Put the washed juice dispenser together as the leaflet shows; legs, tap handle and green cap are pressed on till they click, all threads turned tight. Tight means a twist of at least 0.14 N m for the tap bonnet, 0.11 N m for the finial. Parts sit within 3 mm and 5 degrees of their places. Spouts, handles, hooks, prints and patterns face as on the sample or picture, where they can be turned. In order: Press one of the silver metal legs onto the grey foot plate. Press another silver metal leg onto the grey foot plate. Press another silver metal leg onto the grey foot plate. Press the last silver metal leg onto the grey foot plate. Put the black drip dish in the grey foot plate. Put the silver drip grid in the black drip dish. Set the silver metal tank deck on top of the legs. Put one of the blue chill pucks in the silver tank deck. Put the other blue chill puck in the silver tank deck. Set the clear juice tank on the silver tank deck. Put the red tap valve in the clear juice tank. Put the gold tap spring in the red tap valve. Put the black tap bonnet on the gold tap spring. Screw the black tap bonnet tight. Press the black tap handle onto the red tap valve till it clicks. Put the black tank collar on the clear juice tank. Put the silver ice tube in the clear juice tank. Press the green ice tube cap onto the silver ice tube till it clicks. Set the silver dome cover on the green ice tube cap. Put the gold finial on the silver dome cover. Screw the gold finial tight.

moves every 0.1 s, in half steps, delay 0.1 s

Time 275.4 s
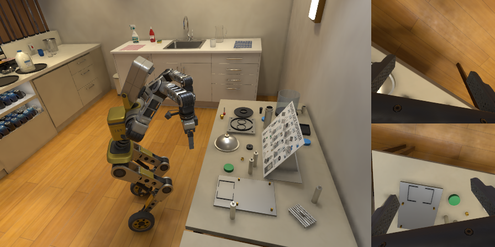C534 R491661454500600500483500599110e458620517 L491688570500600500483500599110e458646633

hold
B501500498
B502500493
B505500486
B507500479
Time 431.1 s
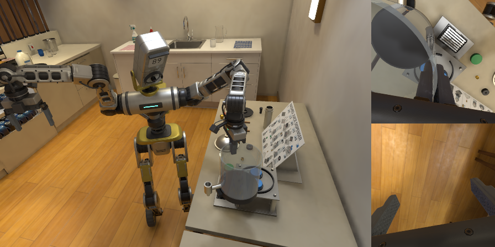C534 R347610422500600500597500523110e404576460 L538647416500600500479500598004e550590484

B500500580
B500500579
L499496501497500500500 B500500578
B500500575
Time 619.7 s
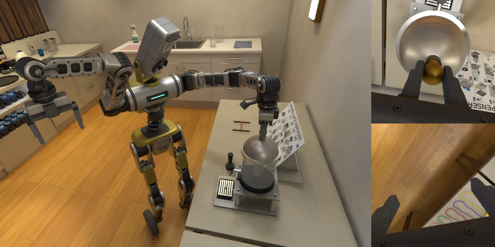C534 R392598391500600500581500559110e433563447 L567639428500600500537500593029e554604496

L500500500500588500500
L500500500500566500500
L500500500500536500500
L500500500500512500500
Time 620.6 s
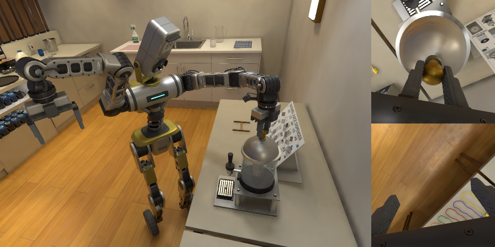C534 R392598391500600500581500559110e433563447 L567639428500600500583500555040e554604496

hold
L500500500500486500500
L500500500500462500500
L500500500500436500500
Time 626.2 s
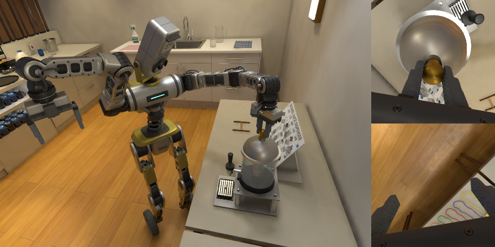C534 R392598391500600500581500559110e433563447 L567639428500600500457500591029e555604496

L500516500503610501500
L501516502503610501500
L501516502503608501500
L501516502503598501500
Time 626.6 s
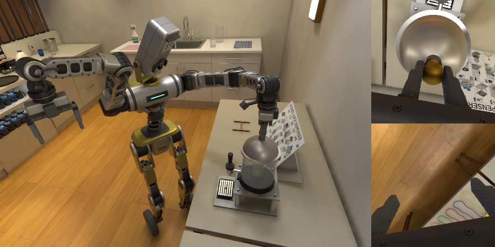C534 R392598391500600500581500559110e433563447 L567639428500600499537500593029e555604496

L501516502503580501500
L503516501503552501500
L503516501503524501500
hold
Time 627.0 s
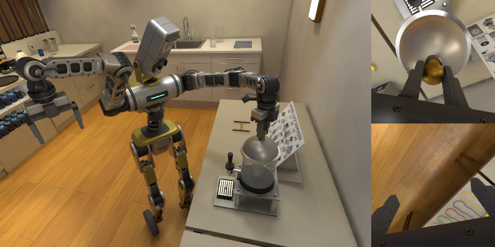C534 R392598391500600500581500559110e433563447 L567639428500600499582500558029e555605496

hold
L501510502
L501504502
L501500502
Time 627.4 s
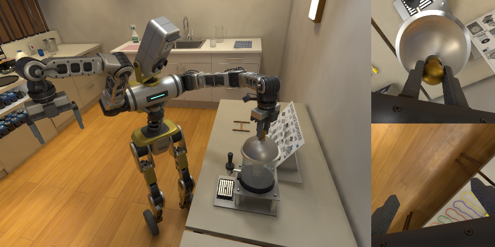C534 R392598391500600500581500559110e433563447 L567639428500600500583500555029e555605496

L500496500500500500520
hold
hold
hold
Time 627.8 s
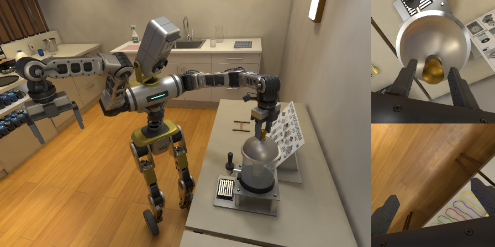C534 R392598391500600500581500559110e433563447 L567639428500600500583500555049e555604496

L500498500
L500490500
L500478500
L500458500
L500440500
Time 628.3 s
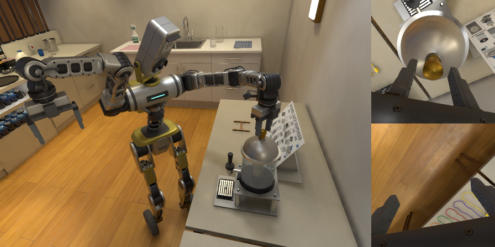C534 R392598391500600500581500559110e433563447 L567635428500600500583500555049e554603496

L500438500
L498446501
L500460500
L502476499
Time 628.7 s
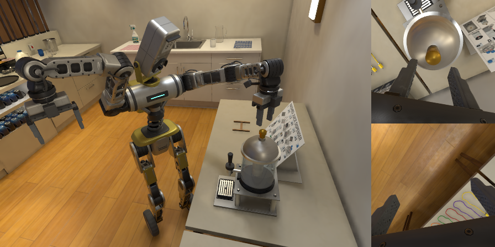C534 R392598391500600500581500559110e433563447 L567622428500600500583500555049e549596493

L500490500
L500498500
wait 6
L502502499
hold
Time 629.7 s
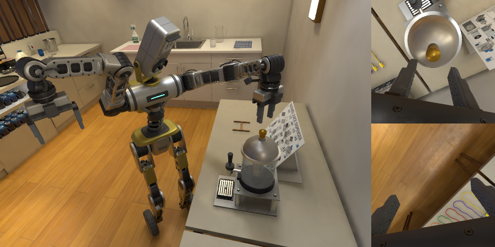C534 R392598391500600500581500559110e433563447 L567620428500600500583500555049e547594491

L500500500
hold
hold
L500500500
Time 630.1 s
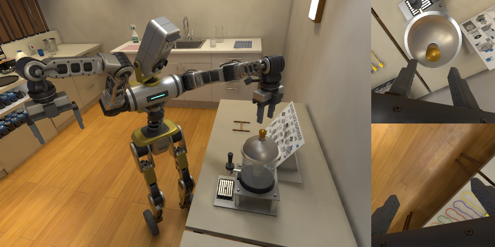C534 R392598391500600500581500559110e433563447 L567621428500600500583500555049e547594491

hold
hold
hold
hold
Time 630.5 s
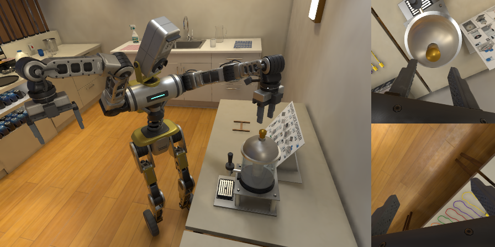C534 R392598391500600500581500559110e433563447 L567621428500600500583500555049e547594491

done
